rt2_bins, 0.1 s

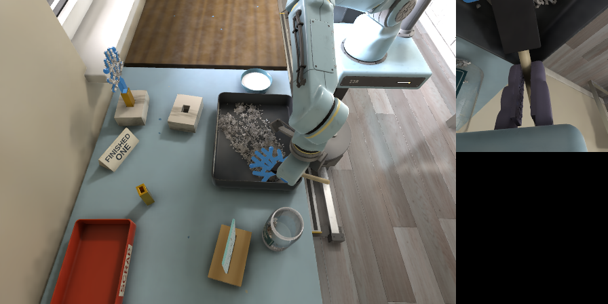R 595 -325 78, 7 8 -99, -77 64 0, 9. Base. Camera 865 -498 614, -51 0 -86, -2 100 1

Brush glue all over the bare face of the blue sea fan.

0 125 121 128 129 128 138 255 128 128 128
